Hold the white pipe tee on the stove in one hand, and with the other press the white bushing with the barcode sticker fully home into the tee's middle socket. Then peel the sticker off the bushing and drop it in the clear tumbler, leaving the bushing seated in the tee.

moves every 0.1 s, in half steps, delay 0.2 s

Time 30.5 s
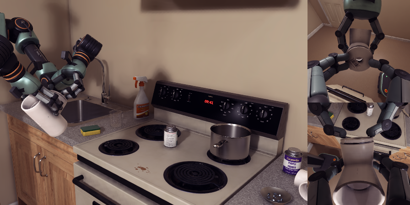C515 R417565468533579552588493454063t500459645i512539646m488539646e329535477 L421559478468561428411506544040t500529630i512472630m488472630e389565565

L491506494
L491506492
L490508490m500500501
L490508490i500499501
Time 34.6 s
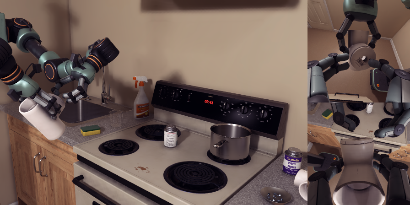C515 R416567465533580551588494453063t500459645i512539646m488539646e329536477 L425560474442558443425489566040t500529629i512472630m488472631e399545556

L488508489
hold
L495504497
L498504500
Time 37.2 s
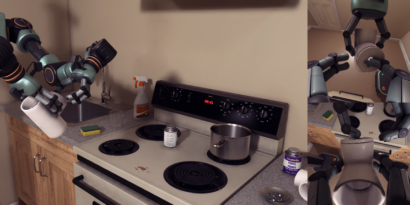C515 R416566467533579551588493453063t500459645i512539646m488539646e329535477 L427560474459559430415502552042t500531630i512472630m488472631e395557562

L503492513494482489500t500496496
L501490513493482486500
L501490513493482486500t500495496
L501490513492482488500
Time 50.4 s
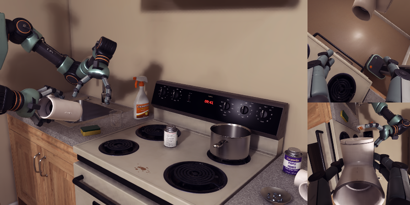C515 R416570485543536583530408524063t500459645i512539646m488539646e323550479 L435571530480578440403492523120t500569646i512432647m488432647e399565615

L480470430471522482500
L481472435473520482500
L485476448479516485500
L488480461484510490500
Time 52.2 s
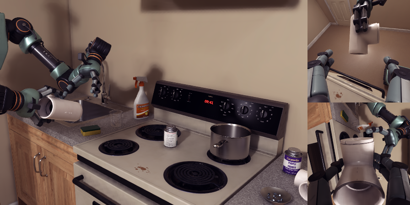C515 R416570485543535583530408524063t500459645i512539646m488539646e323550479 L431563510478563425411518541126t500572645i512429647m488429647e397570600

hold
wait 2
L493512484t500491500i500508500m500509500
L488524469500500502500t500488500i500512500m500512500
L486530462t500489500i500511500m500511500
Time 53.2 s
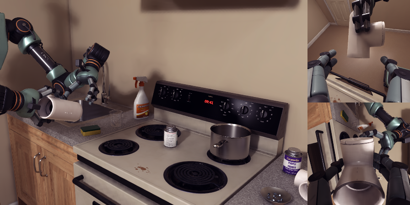C515 R416570484543535583530408524063t500459645i512539646m488539646e323550479 L429571501478562425410517541098t500559646i512444647m488444647e391574592

L489520475t500493500i500504500m500505500
L491512484t500499500i500501500m500501500
Lt500495501i500508500m500508500
Lt500499500i500502500m500501500
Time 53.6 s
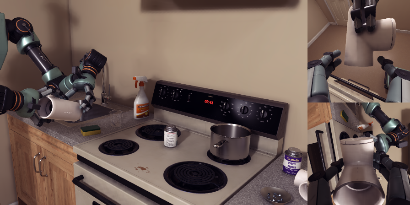C515 R416570484543535583530408524063t500459645i512539646m488539646e323550479 L427575495478562425410516541085t500553646i512450647m488451647e388576587

R495496503 Lt500496500i500504500m500504500
Lt500497499i500505500m500505500
Lt500496500m500505500
Lt500496500i500505500m500505500
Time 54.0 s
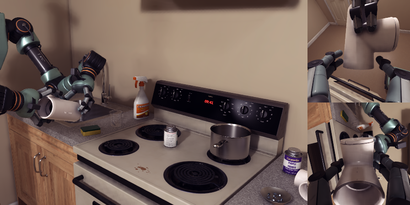C515 R416570485543535583530408524063t500459645i512539646m488539646e323550479 L427575495478562425410517540079t500550646i512454647m488454647e388576587

Lt500496500i500505500m500505500
Lt500496500i500505500m500505500
Lt500497500i500500499m500500499
Li500502500m500502500
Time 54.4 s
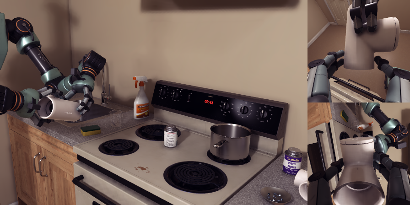C515 R416570485543535583530408524063t500459645i512539646m488539646e323550479 L427575495478562425410517540068t500545646i512460647m488460647e388576587

Lt500484498i500512498m500512498
Lt500472494i500523496m500523496
Lt500466491i500528494m500528494
hold
Lt500465490i500530493m500529493
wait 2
Rt500519497i500485498m500485498
Rt500499500i500499500m500499500
Rt500499500i500501500m500501500
Rt500498500i500503500m500503500
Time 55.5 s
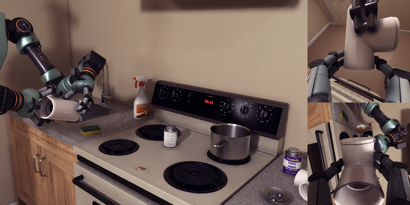C515 R416570485543535583530408524066t500456645i512539646m488539647e323550479 L427575495478562425410517540063t500541645i512461646m488462646e388576587

Rt500498500i500504500m500504500
Rt500494500i500509500m500508500
Rt500485500i500516500m500516500
Rt500483499i500514500
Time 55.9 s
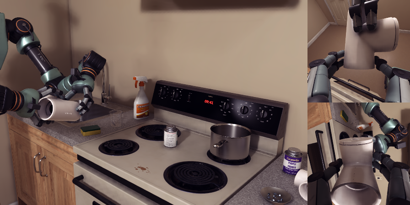C515 R416570485543535583530408524078t500451645i512546647m488546647e323550479 L427575495478563425410517540063t500542645i512461646m488462646e388576587

Rt500490500
Rt500499500m500504500
hold
hold
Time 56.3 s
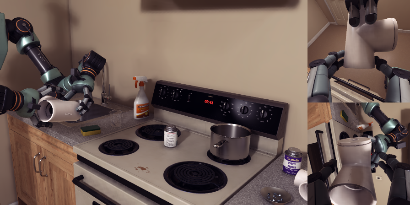C515 R416570485543535583530408524100t500441645i512557647m488558647e323550479 L427575495478563425410517540063t500542645i512461646m488462646e388576586

Rt500501500
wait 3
R491494494
R482488480
R472480459
R464472441
R460468430
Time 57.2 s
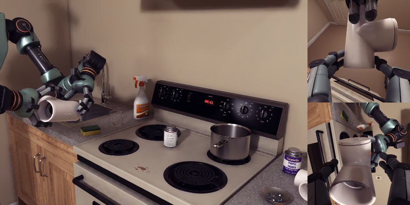C515 R415568482543535583530408524100t500441645i512557647m488558647e322550477 L427575495478563425410517540063t500542645i512461646m488462646e388576586

R458468430
R462472441
R470476459
R479484475 L503498515502498500500
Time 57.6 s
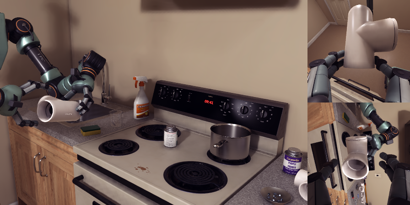C515 R407563468544535583530408524100t500441645i512557647m488558647e319545468 L427575495478563425410517540063t500542645i512461646m488462646e388576586

L515504534508490502500
L528510559513482505500
R497498505 L540516582517476506500
L547518596520470504500
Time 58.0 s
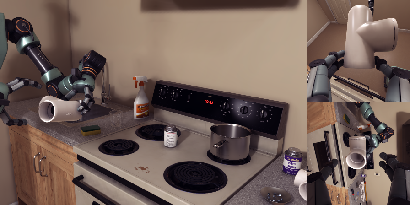C515 R405560462543535583530408524100t500441645i512557647m488558647e318543466 L431577501482567428407514535063t500542645i512461646m488462646e389576592

L550520601522468505500
L550518601522466505500
L550520601520466504500
L548520600518464502500
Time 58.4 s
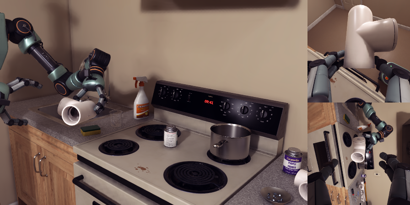C515 R405560463543535583530408524100t500441645i512557647m488558647e318543466 L441581521495576436401507516063t500542645i512461646m488462646e394572610

L548520600518464502500
L548520600518464502500
L548520598516464501500
L550522601515464499500
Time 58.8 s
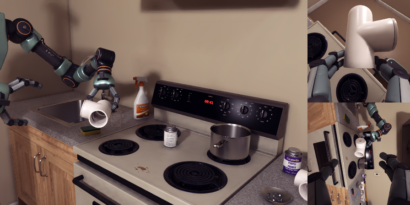C515 R405560463543535583530408524100t500441645i512557647m488558647e318543466 L451586539507583445400505494063t500542645i512461646m488462646e396564628

L548520598513464497500
L550520601513462497500
L548520598513462495500
L548520598511462494500
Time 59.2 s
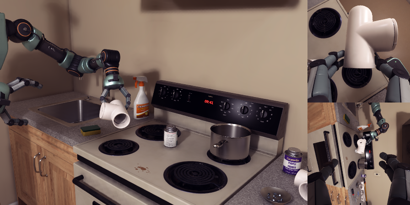C515 R405560463543535583530408524100t500441645i512557647m488558647e318543466 L464592563522589460406508466063t500542645i512461646m488462646e396552643

L547520598509462494500
L548518598510462492500
L547520598510462492500
L547520598508462490500
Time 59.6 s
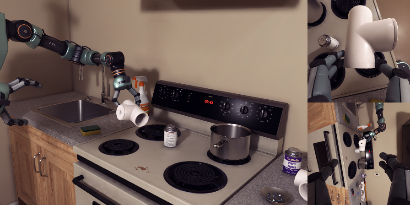C515 R405560463543535583530408524100t500441645i512557647m488558647e318543466 L475597583535590475419515443063t500542645i512461646m488462646e396540652

L548520600507462487500
L548520598505462487500
L548520598505462487500
L547524598505464487500
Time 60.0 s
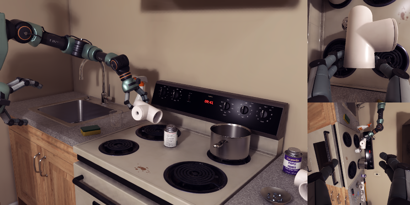C515 R405560463543535583530408524100t500441645i512557647m488558647e318543466 L486602604546588491439524424063t500542645i512461646m488462646e396535656

L545526596503466484500
L542528581503474486500
L536534563502482490500
L527538545501490494500
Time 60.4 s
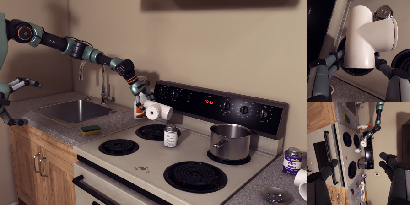C515 R405560463543535583530408524100t500441645i512557647m488558647e318543466 L497608624554584505461530413063t500542645i512461646m488462646e394541654

L523544536501494494500
L522546529
L521548527
L519546525
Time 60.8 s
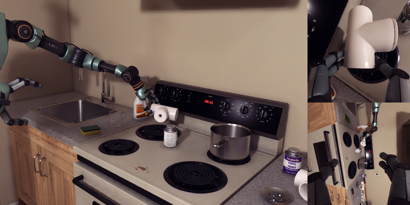C515 R405560463543535583530408524100t500441645i512557647m488558647e318543466 L503618632556582509466532411063t500542645i512461646m488462646e395551646

L516542520
L512528513
L503510505
hold
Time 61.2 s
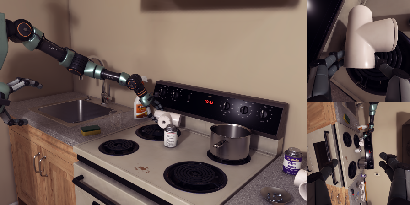C515 R405560463543536583530408524100t500441645i512557647m488558647e318543466 L507627637556582508466532411063t500542645i512461646m488462646e398556637

hold
hold
hold
hold
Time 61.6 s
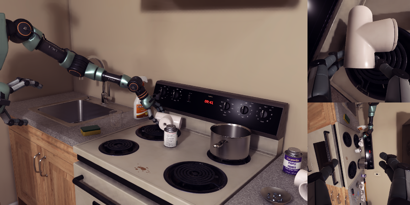C515 R405560463543535583530408524100t500441645i512557647m488558647e318543466 L508628637556582509466532412063t500542645i512461646m488462646e398557636

L496492499
hold
hold
hold
hold
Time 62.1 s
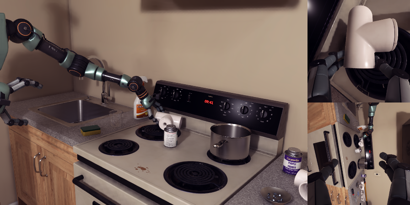C515 R405560463543535583530408524100t500441645i512557647m488558647e318543466 L508628637556582509466532412063t500542645i512461646m488462646e398556636

L494496499498500498500
L494498499497500495500
L494502501495500493500
L492502500496502491500
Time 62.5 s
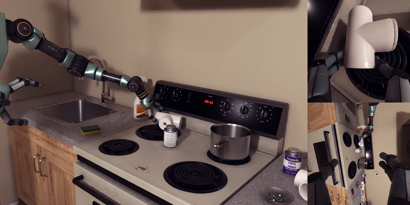C515 R405560463543535583530408524100t500441645i512557647m488558647e318543466 L508628637557582508467532411063t500542645i512461646m488462646e397557637

L492502500496502491500
L494502501495502493500
L494502501495500493500
L492504500496500491500
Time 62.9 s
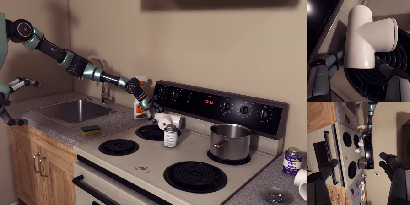C515 R405560463543535583530408524100t500441645i512557647m488558647e318543466 L507629637561579505467531411063t500542645i512461646m488462646e395557639

L492504500496502491500
L492502500497502493500
L494502499497500493500
L496504499
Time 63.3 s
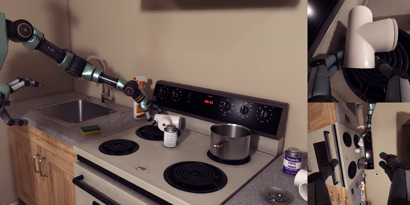C515 R405560463543535583530408524100t500441645i512557647m488558647e318543466 L507631637565576503468531410063t500542645i512461646m488462646e394558641

L496506499
L496504499
L494506499
L494508501
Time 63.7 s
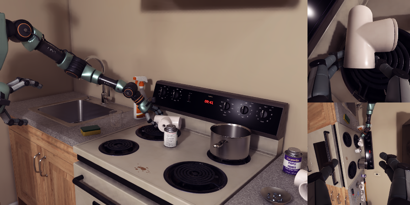C515 R405560463543535583530408524100t500441645i512557647m488558647e318543466 L507633637567575503469531410063t500542645i512461646m488462646e394559639

L496496501
L494494501
hold
hold
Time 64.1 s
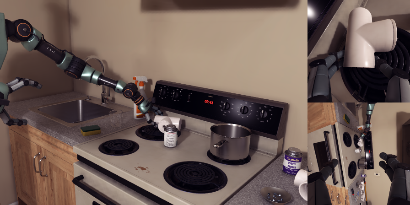C515 R405560463543535583530408524100t500441645i512557647m488558647e318543466 L507633637566575503469531410063t500541645i512461646m488462646e394559639

hold
hold
Lt500473494i500523495m500522496
Lt500491499i500508499m500507499
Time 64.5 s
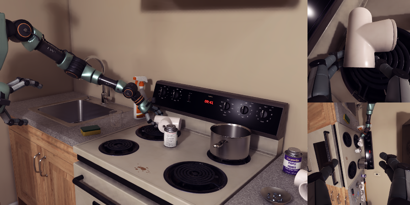C515 R405560463543535583530408524100t500441645i512557647m488558647e318543466 L507633637566575503469531410064t500543645i512461647m488462646e393559639

Lt500501500i500499500m500499500
Lt500502500i500498500m500498500
Lt500502500i500497500m500497500
Lt500503500i500496500m500496500
L496496501t500508500i500492500m500491500
Lt500506500
Lt500503500
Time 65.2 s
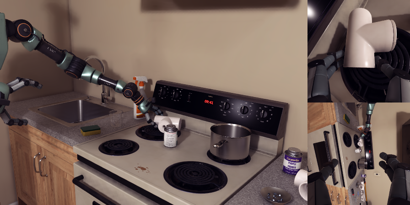C515 R405560463543535583530408524100t500441645i512557647m488558647e318543466 L507633637567575502469531410078t500549645i512454647m488454646e393559639

hold
L494494501t500502500i500497500m500497500
L484482501t500510500i500489500m500489500
L472466498t500514500i500485500m500485500
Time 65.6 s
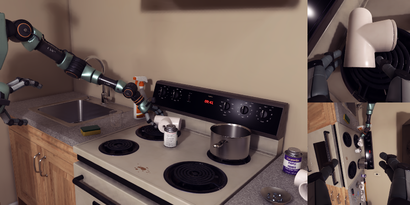C515 R405560463543535583530408524100t500441645i512557647m488558647e318543466 L506633637567575502469531410085t500552645i512450647m488450646e393559640

L457446491502500502500t500512500m500488500
L447434478503500507500m500494500
L445428460505498513500
L451428444508496518500
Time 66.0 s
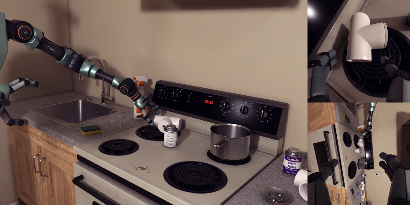C515 R405560463543535583530408524100t500441645i512557647m488558647e318543466 L499624635565576503469531410111t500565645i512436647m488436646e389550653

L458434440508496520500
L461438443508496520500
L468450456505496515500t500499500
L475462472504496511500
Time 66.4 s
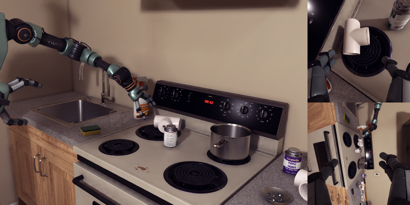C515 R405561463543535583530408524100t500441645i512557647m488558647e318543466 L490610622554584510467532411113t500566645i512436647m488436646e393537657

L484478486
hold
L496496501
hold
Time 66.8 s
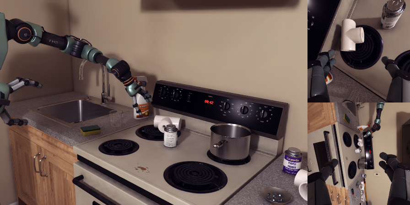C515 R405560463543535583530408524100t500441645i512557647m488558647e318543466 L488607620551585512467532411112t500565645i512436647m488436646e394536656

hold
hold
hold
hold
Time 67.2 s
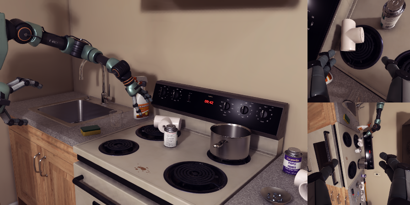C515 R405560463543535583530408524100t500441645i512557647m488558647e318543466 L488607620551585512467532411112t500565645i512436647m488436646e394536656

hold
hold
hold
hold
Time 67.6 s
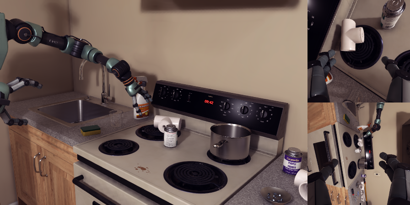C515 R405560463543535583530408524100t500441645i512557647m488558647e318543466 L488607620551585512467532411112t500565645i512436647m488436646e394536656

done
